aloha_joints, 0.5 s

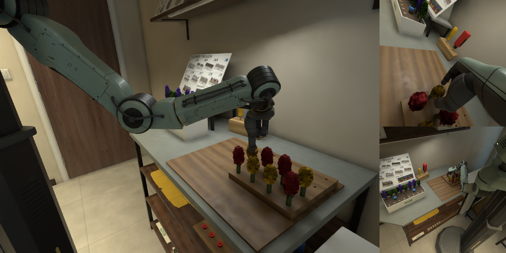R joints 81 38 70 36 -97 -70, 296 -594 124, -1 1 -100, 100 -5 -1, 25, tips 20 25 149, 20 86 150, 8 52 89, -13 49 80. Torso joints 693. Base. Camera -368 -574 446, 89 27 -35, 27 -96 -8
[1.419, 0.658, 1.214, 0.632, -1.699, -1.227, 0.22, 0.020, 0.025, 0.149, 0.020, 0.086, 0.150, 0.008, 0.052, 0.089, -0.013, 0.049, 0.080, 0.693, 0.000, 0.000, 0.000]

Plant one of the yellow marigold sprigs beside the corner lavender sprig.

[1.419, 0.648, 1.191, 0.630, -1.669, -1.249, 0.06, 0.020, 0.036, 0.147, 0.021, 0.073, 0.148, 0.008, 0.052, 0.086, -0.013, 0.049, 0.077, 0.693, 0.000, 0.000, 0.000]
